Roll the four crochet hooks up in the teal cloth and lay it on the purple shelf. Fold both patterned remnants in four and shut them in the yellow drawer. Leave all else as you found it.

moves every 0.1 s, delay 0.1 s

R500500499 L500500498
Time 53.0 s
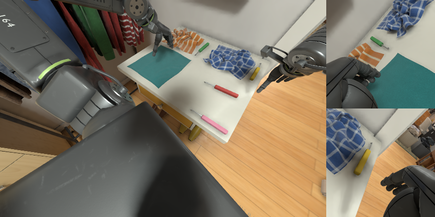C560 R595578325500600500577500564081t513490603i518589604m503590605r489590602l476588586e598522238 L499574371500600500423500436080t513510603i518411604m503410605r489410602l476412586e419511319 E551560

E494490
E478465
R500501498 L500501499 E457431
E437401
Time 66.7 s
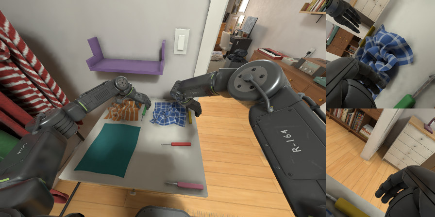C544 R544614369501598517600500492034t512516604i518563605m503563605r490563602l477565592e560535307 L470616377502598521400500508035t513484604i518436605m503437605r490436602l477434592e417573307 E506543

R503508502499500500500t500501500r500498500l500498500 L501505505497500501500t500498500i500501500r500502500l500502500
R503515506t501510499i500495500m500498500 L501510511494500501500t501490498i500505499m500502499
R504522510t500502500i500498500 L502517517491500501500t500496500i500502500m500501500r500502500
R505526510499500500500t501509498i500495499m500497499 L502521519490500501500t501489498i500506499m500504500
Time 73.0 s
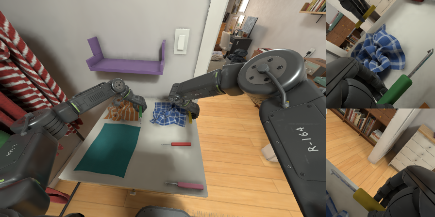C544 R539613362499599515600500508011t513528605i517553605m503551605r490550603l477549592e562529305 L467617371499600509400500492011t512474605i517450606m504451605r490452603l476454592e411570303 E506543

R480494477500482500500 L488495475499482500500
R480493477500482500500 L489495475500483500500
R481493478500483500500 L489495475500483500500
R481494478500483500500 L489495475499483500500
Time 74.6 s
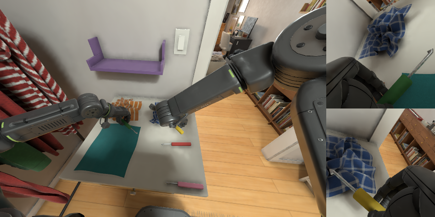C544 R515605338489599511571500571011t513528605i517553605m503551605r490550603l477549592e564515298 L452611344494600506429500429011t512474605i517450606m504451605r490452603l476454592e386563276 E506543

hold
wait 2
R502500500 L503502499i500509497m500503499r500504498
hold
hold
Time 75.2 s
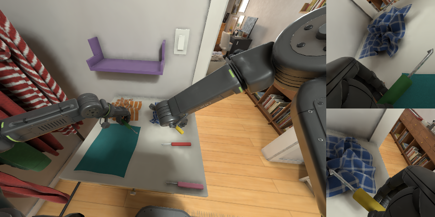C544 R515605338489599511571500571011t513528605i517552605m504551605r490550603l477549592e564515298 L452611344494600506429500429011t512474605i517450606m504451605r490452603l476454592e386563276 E506543

R502501500
hold
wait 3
Le495493491
R502501499e483502505 Le495492491
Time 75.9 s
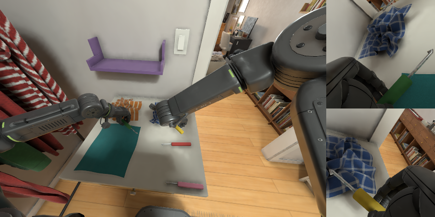C544 R514605338489599511571500571011t513528605i517552605m504551605r490550603l477549592e564515298 L452611344494600506429500429011t512474605i517450606m504451606r489452602l476454592e387563276 E506543

Re482500506 Le495491491
Re481499507 Le496491491
Re480498507 Le496489491
Re479497508 L502502498e496487491
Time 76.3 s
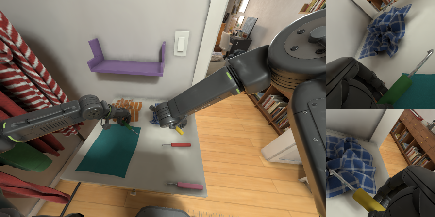C544 R514607338489599511571500571011t513528605i517552605m504551605r490550603l477549592e563516299 L452613344494600506429500429011t512474605i517450606m504451606r489452602l476454592e387563276 E506543

Re478497508 Le496485492
Re478496509 L503502498e497484492
R502502499e478496510 L503502498e497482493
Re478496510 Le498481493
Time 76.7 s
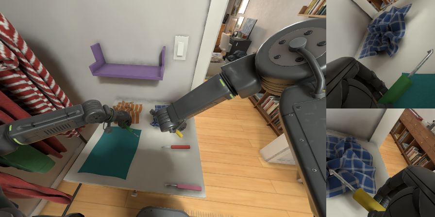C544 R515613338489599511571500571011t513528605i517552605m504551605r490550603l477549592e561520301 L452619344494600506429500429011t512474605i517450606m504451606r489452602l476454592e387565277 E506543

Re477496509 Le498480494
Re478496508 Le498481494
Re478496508 Le498481494
Ri500492498r500496498e478497508 Le499481495
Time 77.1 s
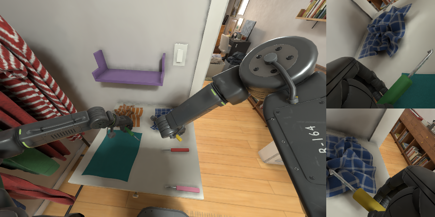C544 R515622338489599511571500571011t513528605i517552605m504551605r490550603l477549592e559525304 L453628344494600506429500429011t512474605i517450606m504451606r489452602l476454592e388568277 E506543

Re478497507 Le499480496
Re479498506 Le499481496
Rr500498499e480498505 L503501497e499482496
R502500499e480498505 Le499483496
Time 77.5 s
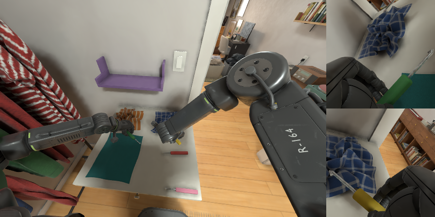C544 R515631338489599511571500571011t513528605i517552605m504551605r489549602l477549592e557532306 L453637344494600506429500429011t512474605i517450606m504451606r489452602l476454592e389571278 E506543

Re480498504 Le500483496
Re480499504 Le500482497
Re480499503 L503501497e500482497
R502500499e481499503 Le500483497
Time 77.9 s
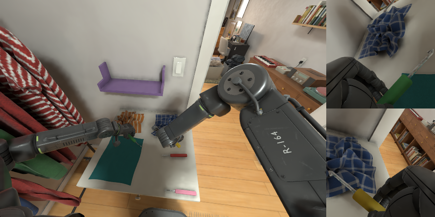C544 R515639338489599511571500570011t513528605i517552605m504551605r489550602l477549592e555538308 L453645344494600506429500429011t512474605i517450606m504451606r489452602l476454592e391574279 E506543

Re481499502 Le501484497
Re482500501 L503500497e500485497
R502500499e483501500 Le499487497
hold
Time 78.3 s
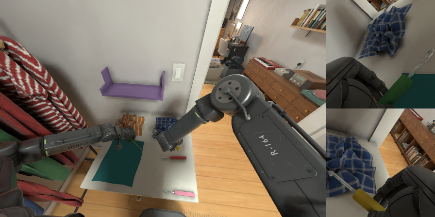C544 R515647338489599511571500571011t513528605i517552605m504551605r489550602l477549592e553545309 L453653344494600506429500429011t512474605i517450606m504451606r489452602l476454592e393578280 E506543

Re485502499 Le497492496
hold
hold
hold
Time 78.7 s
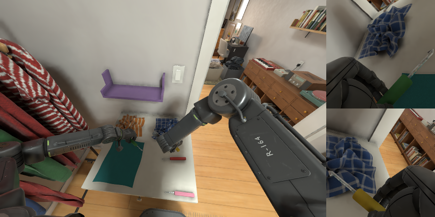C544 R515649338489599511571500571011t513528605i517552605m504551605r489550602l477549592e552547309 L453656344494600506429500429011t512474605i517450606m504451606r489452602l476454592e393579280 E506543

hold
Le496501492
Le496509486
Le496516481
Le497520479
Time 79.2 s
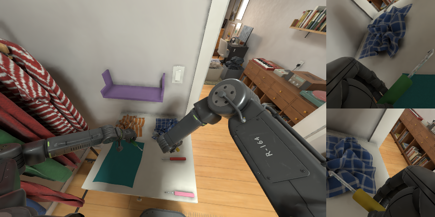C544 R515650338489599511571500571011t513528605i517552605m504551605r489550602l477549592e552547309 L453656344494600506429500429011t512474605i517450606m504451606r489452602l476454592e394581279 E506543

Le499523478
L503500498e501524477
Le504527476
Le506528475
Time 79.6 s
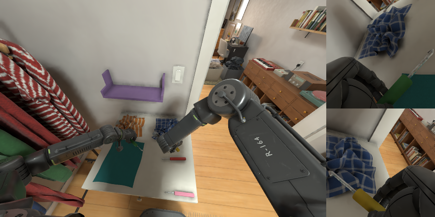C544 R515650338489599511571500571011t513528605i517552605m504551605r489550602l477549592e552547309 L454656344494600506429500429011t512474605i517450606m504451606r489452602l476454592e395591273 E506543

Le510531474
Rt500514495i500492497m499497499 L501501498501500501500e514533474
Le520535473
Le527537474
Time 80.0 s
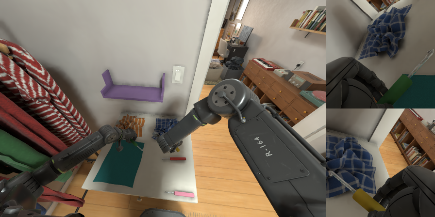C544 R515650338489599511571500571011t513528605i518552605m503551605r489550602l477549592e552547309 L454656344494600506429500429011t512474605i517450606m504451606r489452602l476454592e403607264 E506543

L501500498e534537476
Le536534479
L501501498
hold
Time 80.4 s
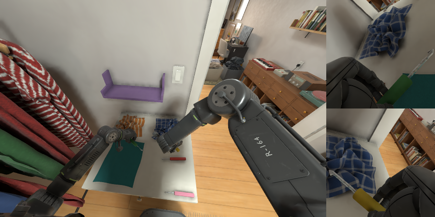C544 R515650338489599511571500571011t513528605i518552605m503551605r489550602l477549592e552547309 L453656344494600506429500429011t512474605i517450606m504451606r489452602l476454592e416620257 E506543

L502501499e500501497
hold
hold
hold
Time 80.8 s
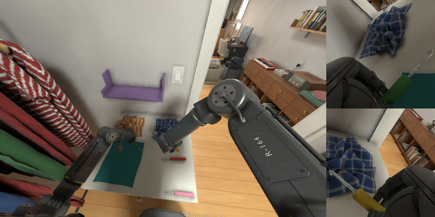C544 R515650338489599511571500571011t513528605i518552605m503551605r489550602l477549592e552547309 L453656344494600506429500429011t512474605i517450606m504451606r489452602l476454592e417621257 E506543

E499502
E493516
E485539
E478556
